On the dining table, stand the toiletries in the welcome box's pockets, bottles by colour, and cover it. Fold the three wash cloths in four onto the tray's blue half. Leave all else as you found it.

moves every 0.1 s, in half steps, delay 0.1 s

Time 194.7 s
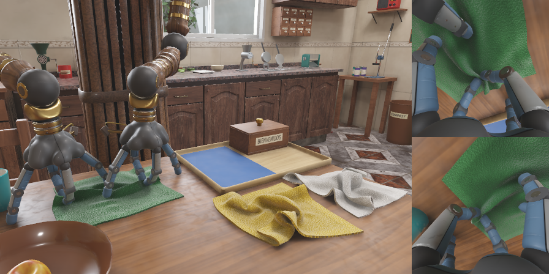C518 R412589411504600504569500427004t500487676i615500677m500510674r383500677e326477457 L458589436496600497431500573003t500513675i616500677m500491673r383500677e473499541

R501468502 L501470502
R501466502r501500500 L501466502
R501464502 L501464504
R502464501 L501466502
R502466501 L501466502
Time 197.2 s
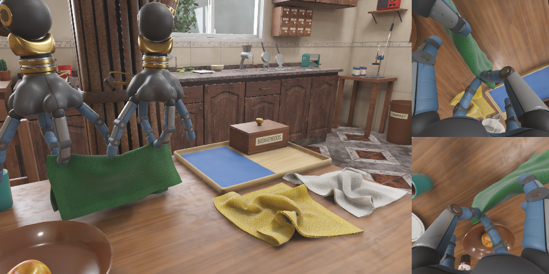C518 R423554392504600504569500427004t500487676i615500677m500510674r384500677e331471441 L470555418495600496431499573002t500513675i616500677m500491673r384500677e456492524

R503494495 L503492497e481488485
L502496501
R501496502
hold
R501498502
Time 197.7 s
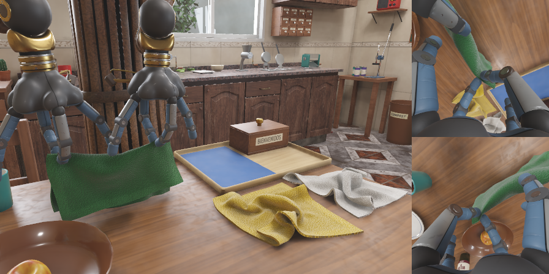C518 R424553390504600504569500427004t500487676i615500677m500510674r384500677e332471440 L471553416495600496431499573002t500513675i616500677m500491673r384500677e453490521

hold
hold
hold
hold
hold
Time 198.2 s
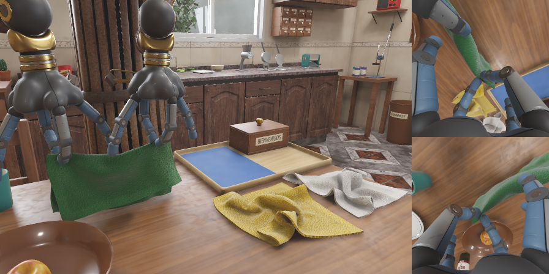C518 R424553390504600504569500427004t500487676i615500677m500510674r384500677e332471440 L471553416495600496431500573002t500513675i616500677m500491673r384500677e453490521

hold
hold
hold
hold
R499502502 L501502502
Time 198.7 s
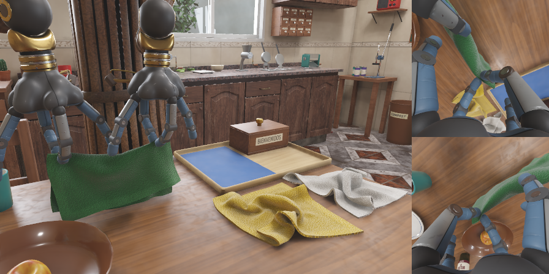C518 R424553390504600504569500427004t500487676i615500677m500510674r384500677e332471440 L471553416495600496431500573002t500513675i616500677m500491673r384500677e453490521

R500506500 L500506500
R502512499 L500512500
R502518499 L501518498
R502522499 L502524499
R502526499 L501526498
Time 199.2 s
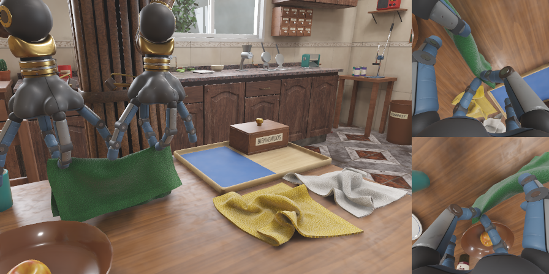C518 R425556390504600504569500427004t500487676i615500677m500510674r384500677e333472440 L471556416495600496431499573002t500513675i616500677m500491673r384500677e453489521

R502528501 L498528499
R499528504 L497528503
R496526507 L495526509
R493526511 L494524513
R491522516 L491524516
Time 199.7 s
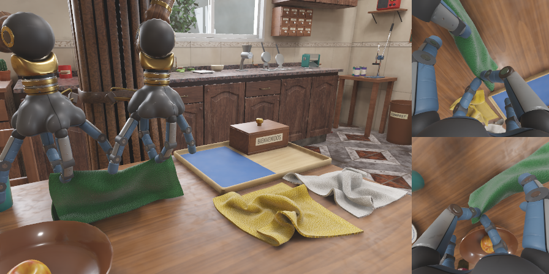C518 R424564389504600504569500427004t500487676i615500677m500510674r384500677e335474441 L471564415495600496431499573002t500513675i616500677m500491673r384500677e453490521

R491520518 L489522520e510508515
R490520520 L490520520e512510516
R489520520 L490520520
R488520522 L490518522
R490518522 L488518522
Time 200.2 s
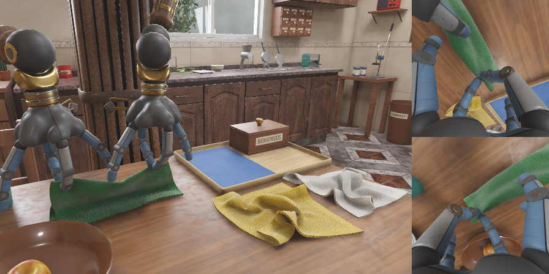C518 R421571394504600504569500427004t500487676i615500677m500510674r384500677e332475446 L468571420496600496431500573002t500513675i616500677m500491673r384500677e457493527

R490518522 L488520522
R489520520 L488520522
R488520522 L490520520
R488518522 L490520520
R488518522 L488518522
